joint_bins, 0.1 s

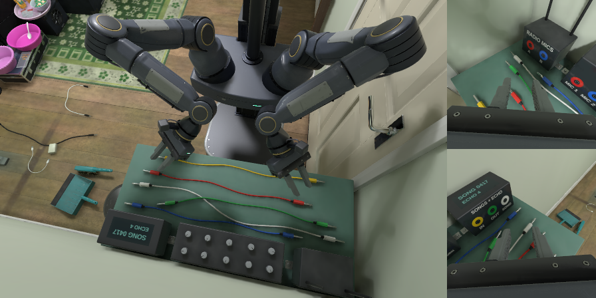R joints 17 50 55 111 69 -96 121, 539 -192 141, 59 -55 -59, -68 -74 1, 35. L joints 11 37 37 114 78 -82 126, 522 244 140, 55 59 -59, 73 -68 0, 35. Torso joints 486. Base. Camera 750 93 859, -38 -12 -92, -23 97 -4

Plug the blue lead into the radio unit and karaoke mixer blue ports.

127 129 128 127 128 128 128 82 129 128 128 127 128 129 128 80 128 127 127 128
